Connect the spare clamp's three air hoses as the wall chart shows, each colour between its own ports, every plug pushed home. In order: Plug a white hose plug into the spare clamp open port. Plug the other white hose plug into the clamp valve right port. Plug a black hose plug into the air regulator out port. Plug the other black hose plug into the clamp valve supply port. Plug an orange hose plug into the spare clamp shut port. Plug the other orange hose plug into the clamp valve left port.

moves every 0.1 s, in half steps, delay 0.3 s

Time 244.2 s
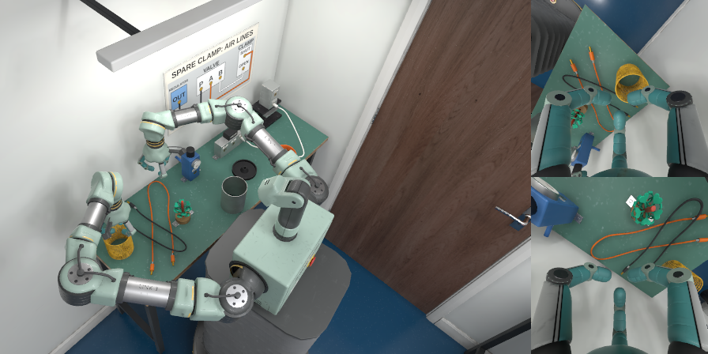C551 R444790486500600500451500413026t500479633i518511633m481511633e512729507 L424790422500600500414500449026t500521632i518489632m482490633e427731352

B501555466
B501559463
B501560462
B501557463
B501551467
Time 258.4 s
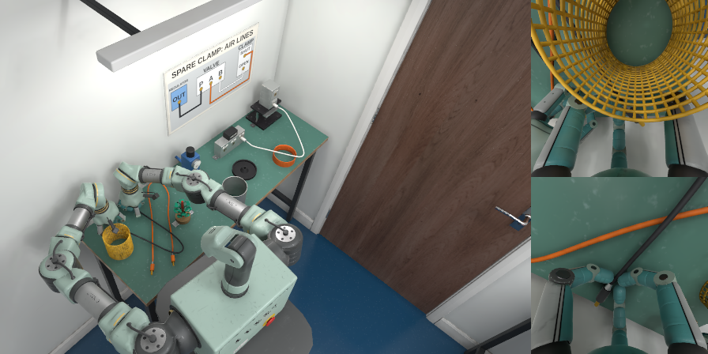C551 R419844475500600499449500414009t500482632i505503632m487507632e485766454 L406832451510599514463517409004t500515633i502497633m490494631e401765372

Rt500507497i493495494m509495495
Rt500509495i490494491m510494492
Rt500508496i490493492m509495494
hold
hold
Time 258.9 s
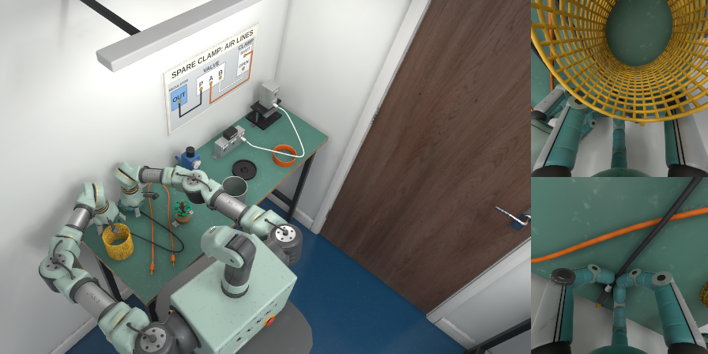C551 R419845475500600499449500414005t500484632i503502632m490506631e485766454 L406832451510599514463517409004t500515633i502497633m490494631e401765372

R506496495i489493492 L503492498
R506490495t500508496 L503486498
R508472497501500502500 L503472498501500502500
R509450499502500503500 L503456498501500504500
R509422499506500508500t500508495m508495494 L505436496503500510500
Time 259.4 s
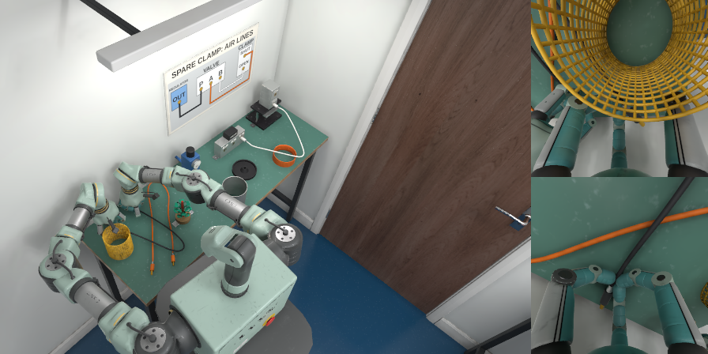C551 R420844475500600500449500414003t500485632i503502632m491505631e485766454 L406832451510599514463517409004t500515633i502497633m490494631e401765372

R512398499507500513500 L506418495502498516500
R516380501510500517500 L510408493504498522500
R521370502512500523500 L513400491504498529500
R531370505516498528500 L520402483506498535500
R544372510519498533500 L524406475506498543500
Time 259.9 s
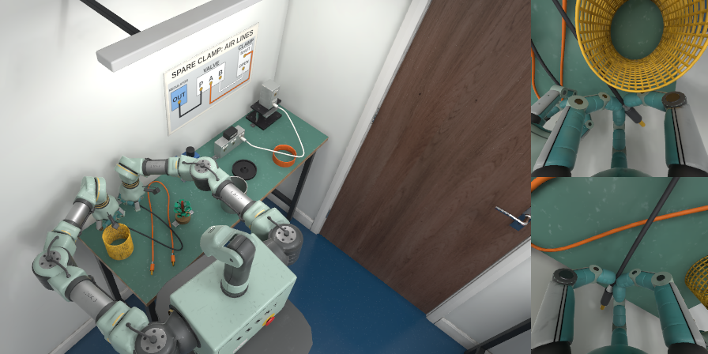C551 R420832475495600503449500414003t500485632i503502632m491505631e491758462 L406821451504599515463515409004t500515633i502497633m490494631e399759371

R559380517523498538500 L532410469508498549500t500493496i491507492m507505495
R571386520523496542500 L539416462507498554500t500492495i490508491m508505494
R576390519523496542500 L545414460509498553500t500491495i489509490
R573388516521496539500 L546410464507498547500m509505494
R567384511517496530500 L545398470507498537500
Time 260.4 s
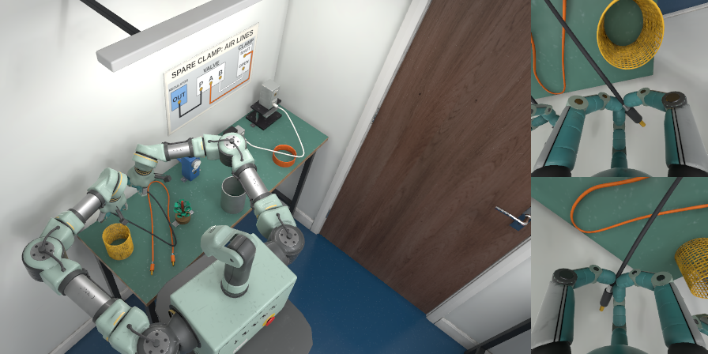C551 R427805478473595516450500414002t500485632i503502632m491504631e511742476 L410801447475595519460508409004t500515633i502497633m491494631e398743370

R558376505512496521500 L544386478503500525500
R550370498508496511500 L544376483502500516500t500493496i491507493m506504496
R545366494505496506500 L545370487501502509500
R545368494504496505500 L547368490502502506500
R545368497504496505500 L548368495502502506500
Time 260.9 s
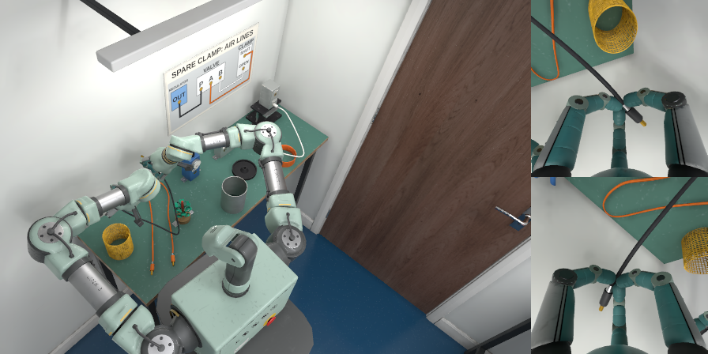C551 R441781482450583526452499412002t500485632i503502632m491504631e537733484 L418781441449583523460501408003t500515633i502497633m491494631e404723373

R546378502504494505500 L553378501502502506500
R543392508503494508500 L557394508503502508500
R539418513503494508500e543474491 L554418513503502508500
R532442517503496508500m509496494 L545442514503502508500
R521466512504498505500 L530466510504502505500
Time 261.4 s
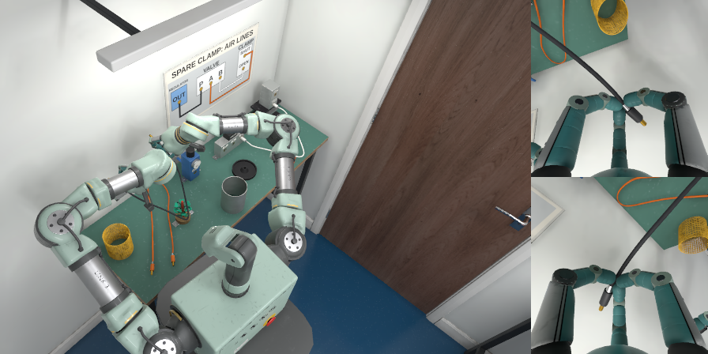C551 R450754483446580527455500411002t500485632i503502632m491504631e549721482 L428754441445580525459500409004t500515633i502497633m491494632e415704372

L515482504502502503500
R502492499t500509495i488493491
hold
Ri488492491
Rm509495493 L500498497
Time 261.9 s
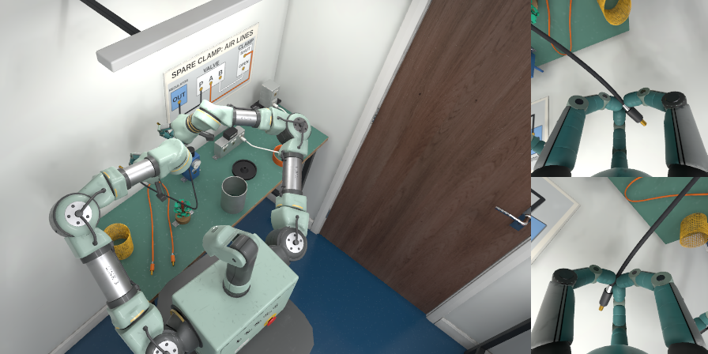C551 R456745486442577527457499410002t500485632i503502632m492504631e556718481 L436744444442577527457500410004t500515633i502497633m491494632e424696374

Ri488492490
hold
R498496497
R496498495 L498498497
hold
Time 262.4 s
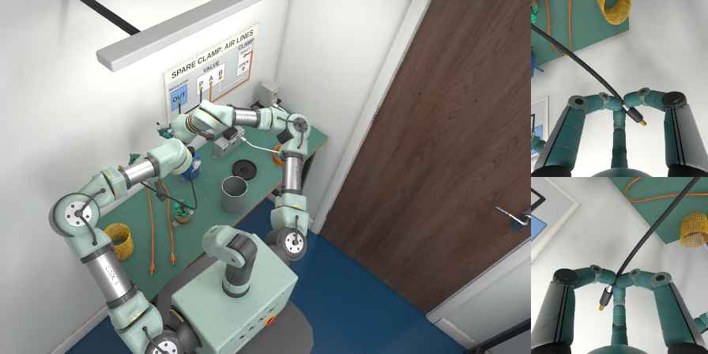C551 R456744486442577527457500410002t500486633i503502633m491505632e557718481 L436744444442577527457500410004t500515633i502497633m491494632e424695374

hold
R499496496 L499498496
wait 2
B501497498
B503489492
B506476483
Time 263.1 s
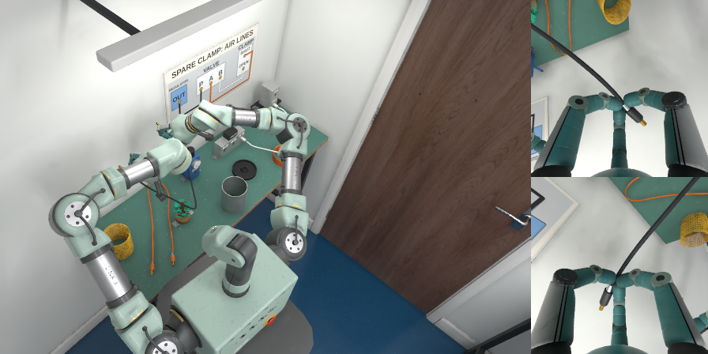C551 R455745486442577527457500410002t500486633i503502633m491505632e556717481 L436744444442577527457500410004t500515633i502497633m491494632e424696374

B508464475
B510454468
B511447463
B512443460
B513443460
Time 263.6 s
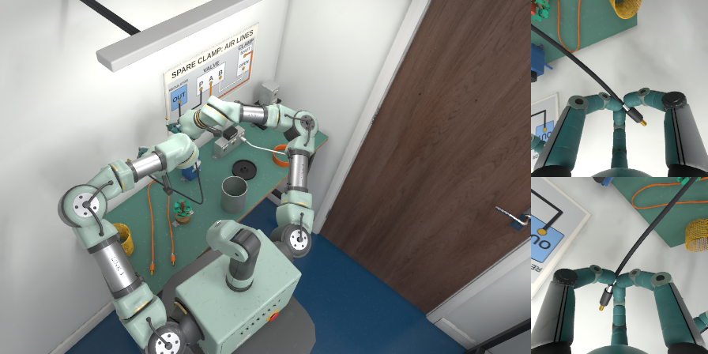C551 R465744494444577530453501412002t500486633i503502633m491505632e567718487 L443744453444577530453501412004t500515633i502497633m491494632e430696386

B512445462
B511451465
B509459471
B507470478
B504482487
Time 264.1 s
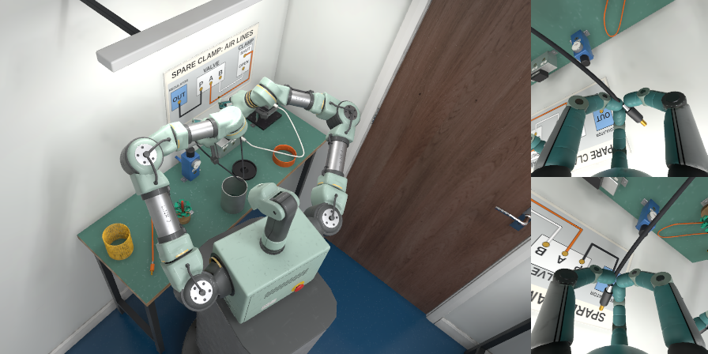C551 R505745527448577537441499419002t500486633i503502633m491505632e603717503 L478745489448577537441499419004t500515633i502497633m491494632e453696423

hold
hold
hold
hold
hold
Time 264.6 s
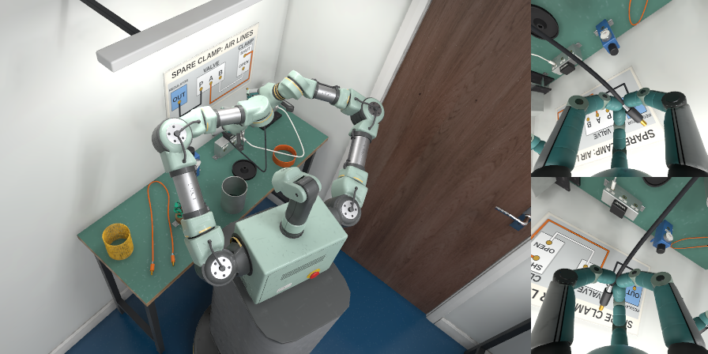C551 R526745539450577541436499423002t500486633i503502633m491504632e621717509 L496744503450576541436499423004t500515633i502497633m491494632e465695438

hold
hold
hold
hold
hold
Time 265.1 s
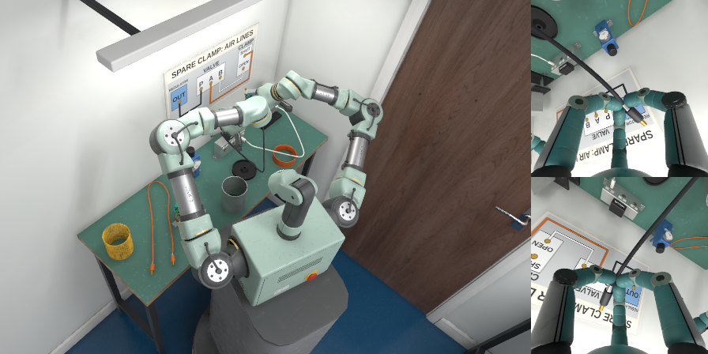C551 R525745539451577541436500423002t500486633i503502633m491504632e621717509 L495745503450577541436500423004t500515633i502497633m491494632e466696439

hold
hold
hold
hold
hold
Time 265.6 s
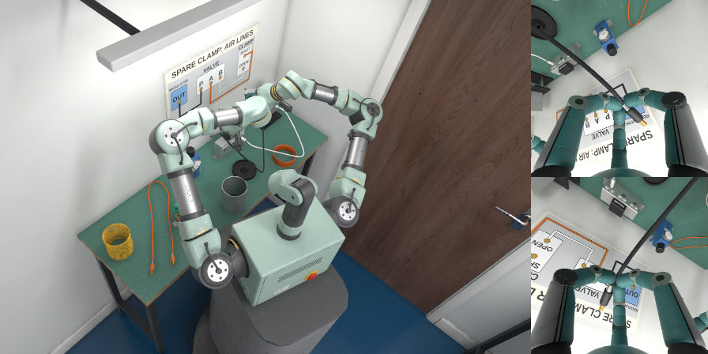C551 R524744538451577541436500423002t500486633i503502633m491504632e621717509 L495744503451577541436500423004t500515633i502497633m491494632e466696439

hold
R495508496 L497510497498500499500
R497524497498500499500 L496528499496500499500
R494552501495500496500 L493558505493500496500
R493576502492500494500 L491586508490502497500
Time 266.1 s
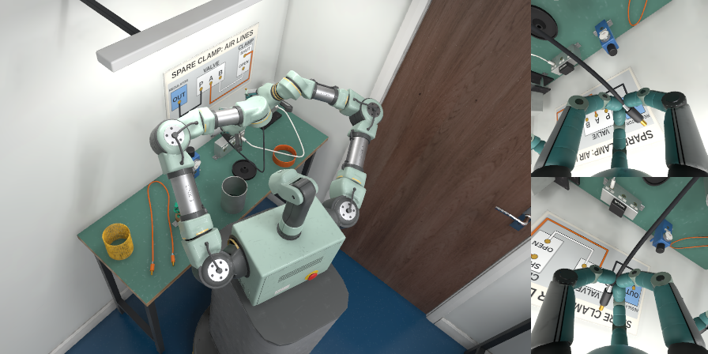C551 R525744539451577541436500423002t500486633i503502633m491504632e621717509 L495744503451577541436500423004t500515633i502497633m491494632e466696439

R489598504489502494500 L490612510487502494500
R486612504489502494500 L488626511485502496500
R486618504489500494500 L488632511484502494500
R487620503488500493500 L488634511484502494500
R487620503488500493500e475556518 L488634511482502493500
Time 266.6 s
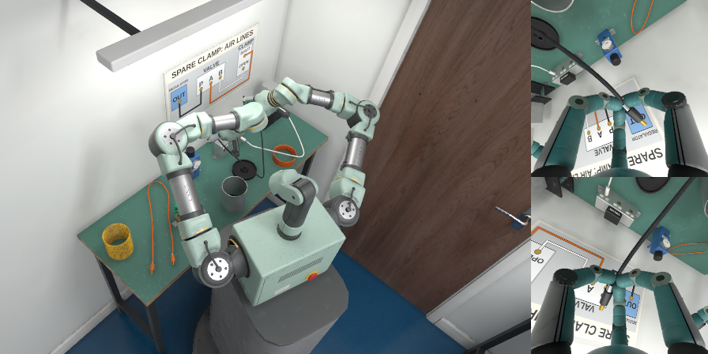C551 R523756539453580538435498424002t500486633i503502633m491504632e620723511 L494758504452580537436497424004t500515633i502497633m491494632e464704443

R487620503488502493500e473556517 L488632511481504492500
R489620504486502491500e467552514 L488626511472504490500
R489620504482502488500 L487616513465504486500
R488620505473502483500 L489604514453506482500
R488618505467504478500 L489594514444506480500
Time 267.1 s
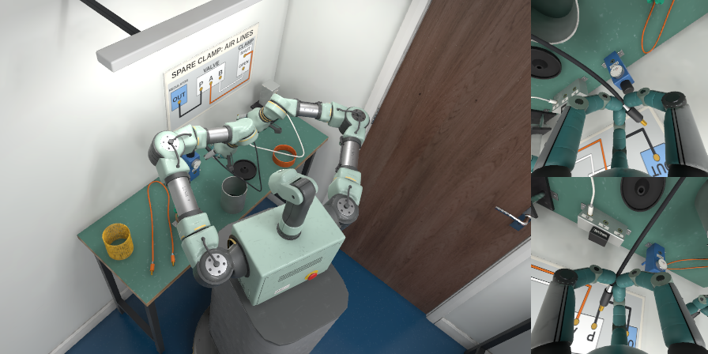C551 R521782541457585531435495424002t500486633i503502633m491504632e616735515 L492786507456586527434490425004t500515633i502497633m491494632e461723451

R488618505458504473500 L490590512440508479500
R491618505455504470500 L491592511444508480500t500494497i493506494m504503497
R491610505458504473500 L494594508457506483500t500495497i494505495m503502497
R490600502464504478500 L495594503470504489500
R493582499476504485500 L496586499484502494500
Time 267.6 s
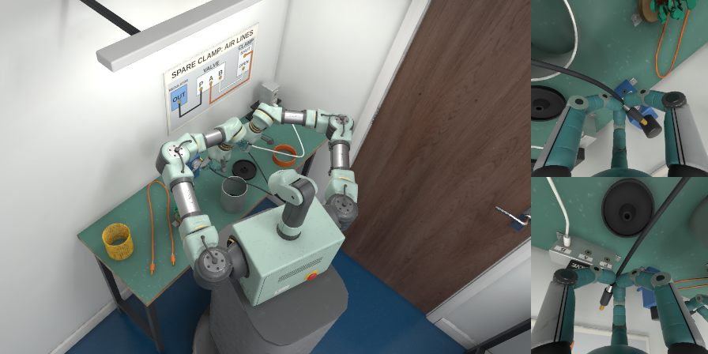C551 R519809542470594514432489427002t500486633i503502633m491504632e605745518 L489810510468595496429474434004t500515633i502497633m491494632e465740457

R494566498486502491500 L497576497
R497548497 L498558496m504502498
R498532499 L498540496
R500518497 L500520497
L500508497
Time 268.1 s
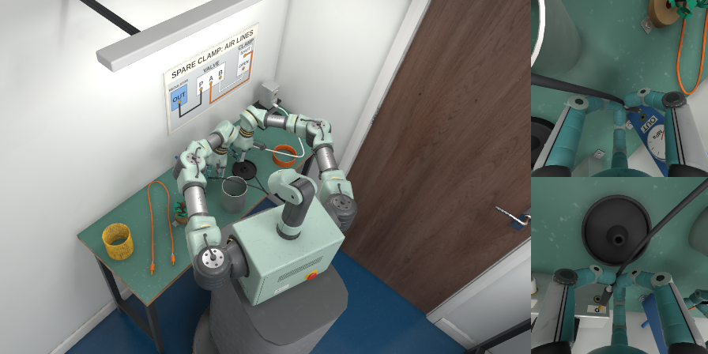C551 R517830542485598490428483433002t500486633i503503633m492505632e589756517 L489829511476594476425466443004t500515633i502497633m490494632e476754461

R500500497
hold
hold
hold
hold
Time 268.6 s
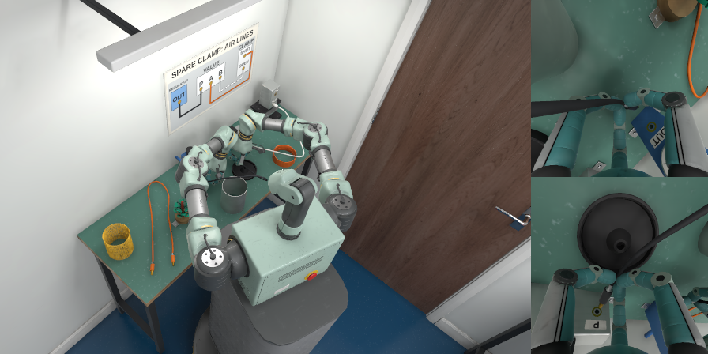C551 R517834542486598490428483433002t500486633i503503633m492505632e587758517 L489835511476594476425466443004t500515633i502497633m490494632e478758462

hold
L498496493
hold
hold
hold
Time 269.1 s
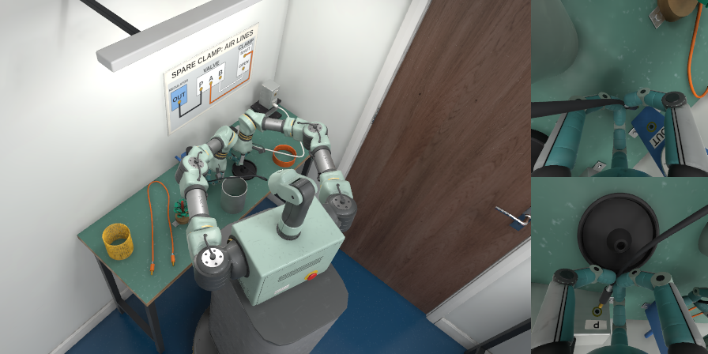C551 R517834543486598490428483433002t500486633i503503633m491505632e587759517 L489835511476594476425466443004t500515633i502497633m490494632e478758462

L500498497
hold
L501494496503498500500
R501494498 L503486497507494498500
R504490501 L504470498513488497500
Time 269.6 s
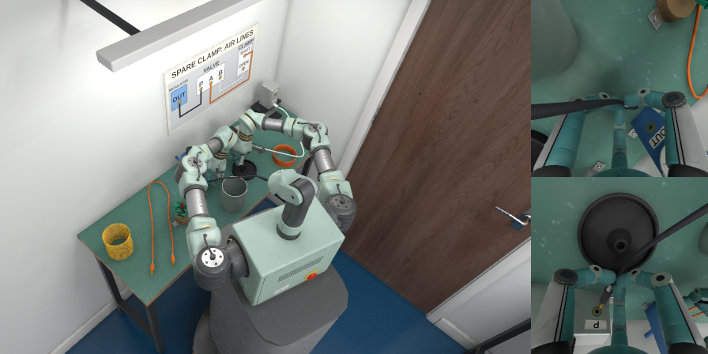C551 R517834543486598490428483433002t500486633i503503633m492505632e587759517 L488835511476594476425466443004t500515633i502497633m490494632e477758461

R507486501 L508452499519482495500
R510482503 L512436502525476492500
R512480505 L516424503530470491500
R513478506 L518426507532468490500
R513480506 L520434514530468491500
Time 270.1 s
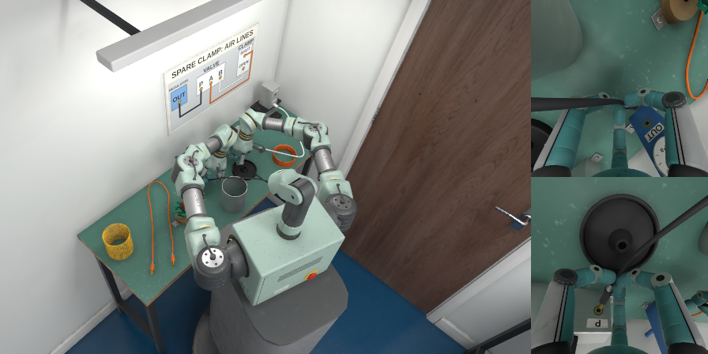C551 R518834543486598490428483433002t500486633i503503633m492505632e588758517 L489831511478596480428471437004t500515633i502497633m490494632e473756460

R512482505 L523452522526472493500
R510486503 L526472532522476495500
R507488504 L528492539517480496500
L525508539512482495500
L517526532509486495500
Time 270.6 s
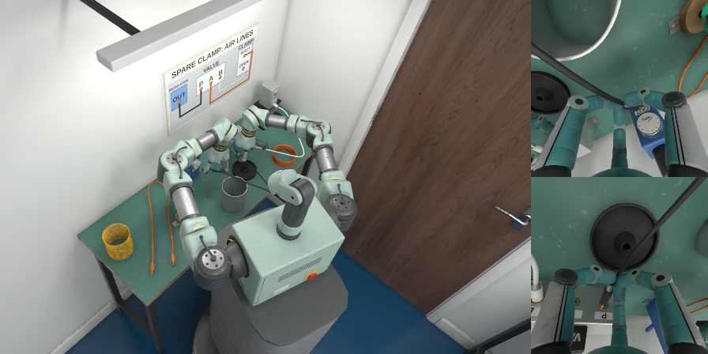C551 R520830545486598490428483433002t500486633i503503633m492505632e590756518 L493818514486599498443490418004t500515633i502497633m490494632e463749457

L511542522505492494500
L502554510501496493500
R497498495 L494560501498500493500
R495502493 L489554488494506495500
R492506491 L482544475490510500500
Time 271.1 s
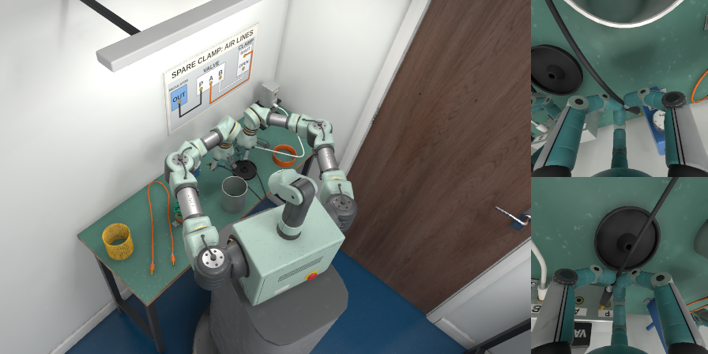C551 R521829546486598490428483433002t500486633i503502633m492505632e590755518 L498820523489599505453499412004t500515633i502497633m490494632e468753459

R489512488 L475530464486516504500
R486516486 L471518453484520507500
R484518484 L470508449484522507500
R484516484 L471504450484522507500
R487512487 L476502460486518507500
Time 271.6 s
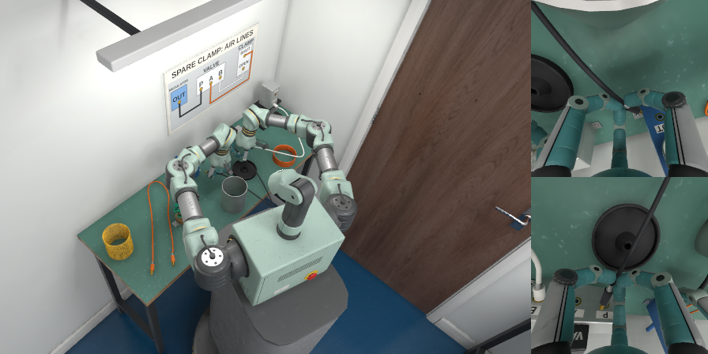C551 R520830545486598490428483433002t500486633i503502633m492504632e590756518 L496831520492600500449496414004t500515633i502497633m490494632e468760458

R492508491 L485500472491512505500
L491498482495506503500
R499500494 L496498489
hold
hold
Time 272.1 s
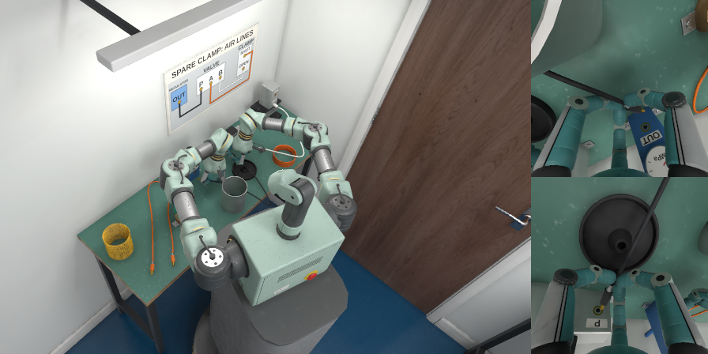C551 R517834543486598490428483433002t500486633i503502633m492504632e587758517 L490833511486599491438484423004t500515633i502497633m490494632e464759457

hold
L498498496503506503500
L498498496508514506500
L497500497514528511500
L494500498520538517500
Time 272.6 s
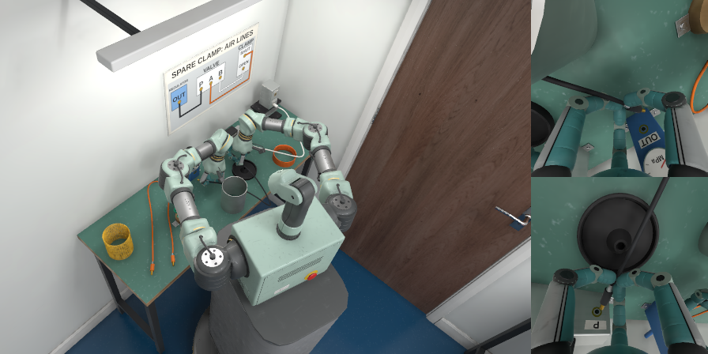C551 R517834542486598490428483433002t500486633i503502633m492504632e587759517 L490833510485598490438483424004t500515633i502497633m490494632e464759457

L491502498526546519500
L491502498526546519500
L493502496521538515500
L494500498514526511500i493506494m505502497
L497500497508514506500t500494496m506503496
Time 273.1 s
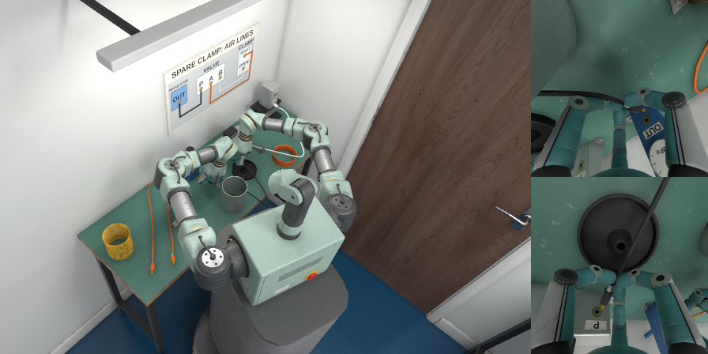C551 R517834542486598490428483433002t500486633i503502633m492504632e587759517 L489834511475596507423484438004t500515633i502497633m490494632e461757455

Lt500493496i491507492m507504495
Lt500492496i490508492m508504495
Lt500491495i489508491m509505494
Lt500491494i488509489m510505493
Lt500491494
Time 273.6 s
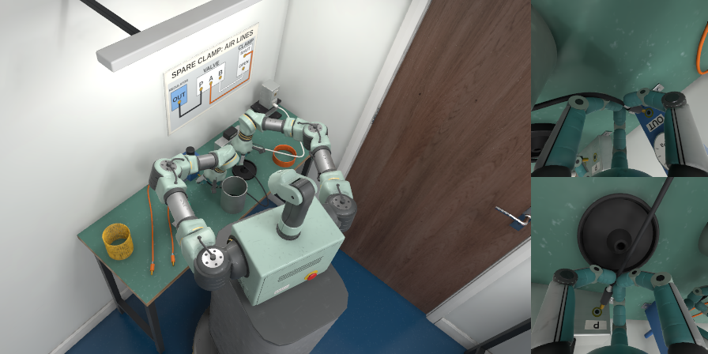C551 R517834543486598490428483433002t500486633i503502633m492504632e587759517 L488835512470594519416484449004t500515633i501497633m490495632e458756454

R498498499
R496498499500502500500 L497496497
R493500502502504501500 L494496501
R489502507503504503500 L492496504
R487502510503504503500 L488496505500498500500
R483502512 L485496509
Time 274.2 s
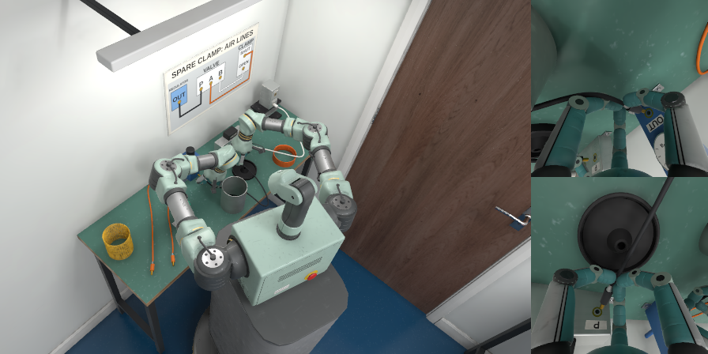C551 R517834543486598490428483433002t500486633i503502633m492504632e587759517 L488835512470594519416484449003t500514633i502497633m490495632e458756453

R481500510502502501500 L483496512
R483498512 L483496512
R485496509 L485498509
R491496505 L491498505
R494496501 Lt500493496i491507492m507503495
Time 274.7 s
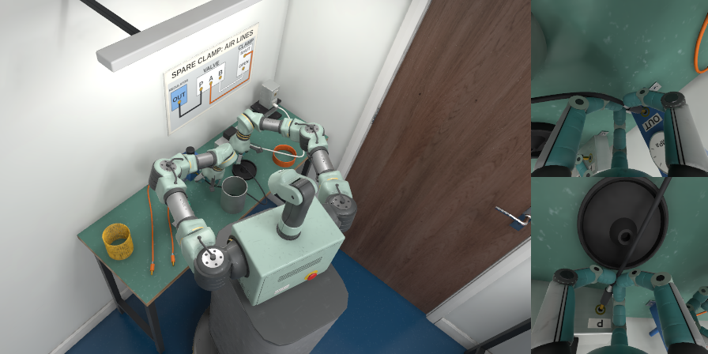C551 R514836545484598492426482435002t500486633i503502633m492504632e584760517 L485834513470594518416483448003t500514633i502497633m490495632e457756453

R497496500503500500500 Lt500494496i492507493m506503496
Lt500493496i491507492
L496498499t500492495i490508491m508504494
Li489509490m509505493
Lt500491494i488509489m510505492
